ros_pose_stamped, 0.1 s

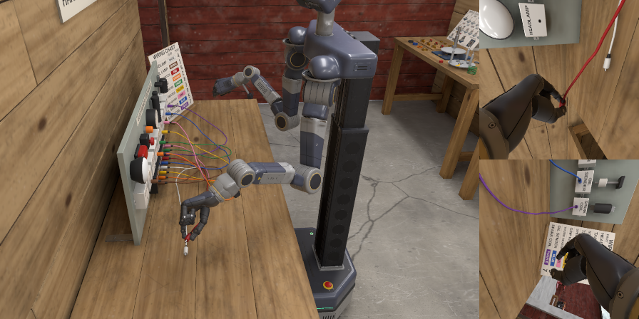R 423 -487 972, 32 -70 -64, 90 43 -1, 13, tips 15 27 125, 15 66 125, 6 44 74, -10 41 66, -21 40 59. L 523 568 962, 27 72 -64, -94 35 0, 2, tips 15 -35 124, 16 -59 126, 7 -45 64, -10 -43 56, -22 -42 51. Base. Camera 424 1415 1733, -5 -85 -52, -100 6 0
right_pose: {position: {x: 0.4225, y: -0.4868, z: 0.9721}, orientation: {x: 0.485, y: 0.766, z: -0.229, w: 0.356}}
right_gripper: {position: 0.0125}
right_thumb: {thumb_x: 0.0150, thumb_y: 0.0273, thumb_z: 0.1245}
right_index: {index_x: 0.0152, index_y: 0.0661, index_z: 0.1251}
right_middle: {middle_x: 0.0065, middle_y: 0.0436, middle_z: 0.0739}
right_ring: {ring_x: -0.0099, ring_y: 0.0405, ring_z: 0.0660}
right_little: {little_x: -0.0211, little_y: 0.0395, little_z: 0.0591}
left_pose: {position: {x: 0.5229, y: 0.5681, z: 0.9624}, orientation: {x: -0.518, y: 0.743, z: 0.241, w: 0.349}}
left_gripper: {position: 0.0021}
left_thumb: {thumb_x: 0.0151, thumb_y: -0.0349, thumb_z: 0.1239}
left_index: {index_x: 0.0159, index_y: -0.0587, index_z: 0.1256}
left_middle: {middle_x: 0.0065, middle_y: -0.0453, middle_z: 0.0636}
left_ring: {ring_x: -0.0103, ring_y: -0.0432, ring_z: 0.0564}
left_little: {little_x: -0.0218, little_y: -0.0418, little_z: 0.0512}
base: {forward: 0.0000, left: 0.0000, turn_left: 0.000}

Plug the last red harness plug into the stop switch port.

right_pose: {position: {x: 0.4226, y: -0.4869, z: 0.9720}, orientation: {x: 0.485, y: 0.766, z: -0.228, w: 0.356}}
right_gripper: {position: 0.0124}
right_thumb: {thumb_x: 0.0151, thumb_y: 0.0273, thumb_z: 0.1237}
right_index: {index_x: 0.0149, index_y: 0.0655, index_z: 0.1250}
right_middle: {middle_x: 0.0064, middle_y: 0.0435, middle_z: 0.0736}
right_ring: {ring_x: -0.0099, ring_y: 0.0405, ring_z: 0.0658}
right_little: {little_x: -0.0216, little_y: 0.0395, little_z: 0.0585}
left_pose: {position: {x: 0.5257, y: 0.5280, z: 0.9845}, orientation: {x: -0.461, y: 0.780, z: 0.214, w: 0.365}}
left_gripper: {position: 0.0004}
left_thumb: {thumb_x: 0.0171, thumb_y: -0.0499, thumb_z: 0.1189}
left_index: {index_x: 0.0189, index_y: -0.0437, index_z: 0.1196}
left_middle: {middle_x: 0.0065, middle_y: -0.0455, middle_z: 0.0624}
left_ring: {ring_x: -0.0106, ring_y: -0.0429, ring_z: 0.0568}
left_little: {little_x: -0.0214, little_y: -0.0418, little_z: 0.0511}
base: {forward: 0.0002, left: 0.0000, turn_left: 0.001}
